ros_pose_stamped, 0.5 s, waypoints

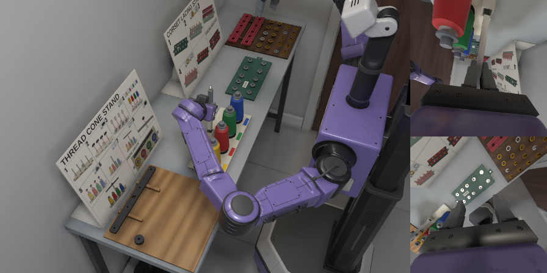R 445 -360 310, 15 -9 -99, -49 -87 0, 64. L 497 68 172, 0 -82 -57, 100 0 1, 13. Base. Camera 124 988 1131, 26 -61 -75, -92 -39 0
right_pose: {position: {x: 0.4454, y: -0.3597, z: 0.3105}, orientation: {x: 0.963, y: -0.254, z: 0.083, w: 0.022}}
right_gripper: {position: 0.0641}
left_pose: {position: {x: 0.4967, y: 0.0680, z: 0.1723}, orientation: {x: 0.626, y: 0.625, z: -0.328, w: 0.331}}
left_gripper: {position: 0.0130}
base: {forward: 0.0000, left: 0.0000, turn_left: 0.000}

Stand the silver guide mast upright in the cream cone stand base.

right_pose: {position: {x: 0.4454, y: -0.3597, z: 0.3105}, orientation: {x: 0.963, y: -0.256, z: 0.083, w: 0.021}}
left_pose: {position: {x: 0.4967, y: 0.0691, z: 0.1410}, orientation: {x: 0.626, y: 0.624, z: -0.328, w: 0.332}}
left_gripper: {position: 0.0000}
base: {forward: 0.0003, left: 0.0000, turn_left: 0.000}
